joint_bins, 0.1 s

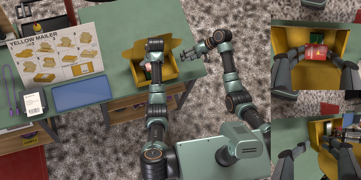R joints 44 -4 62 36 -103 -82, 619 -60 959, -4 62 -79, -5 78 62, 31, tips 0 -24 145, 12 24 147, -12 23 146. L joints 44 -14 65 -11 -109 -77, 616 120 936, 0 0 -100, -11 99 0, 55, tips 0 36 145, 12 -36 147, -12 -36 147. Torso joints 751. Base. Camera -72 378 2583, 33 -9 -94, -17 -99 4

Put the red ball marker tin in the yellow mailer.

128 128 128 128 128 128 63 128 128 128 128 128 128 128 128 128 127 128 127 128 130 128 80 128 128 128 128 128 128 128 128 128 128 128 128 128
